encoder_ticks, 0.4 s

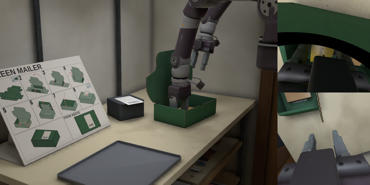R joints 7 44 31 65 26 40 -118, 548 -189 180, 8 28 -96, 100 -1 8, 44. L joints -17 68 17 75 -1 19 17, 475 65 25, 0 0 -100, 0 -100 0, 67. Torso joints 874. Base. Camera -278 1191 455, 63 -74 -24, -76 -65 0
2132,2544,2402,2792,2344,2506,710,44,1857,2824,2247,2901,2042,2267,2244,67,874,0,0,2048

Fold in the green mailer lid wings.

2132,2543,2402,2793,2344,2506,710,44,1860,2823,2247,2901,2041,2267,2243,67,874,0,0,2048
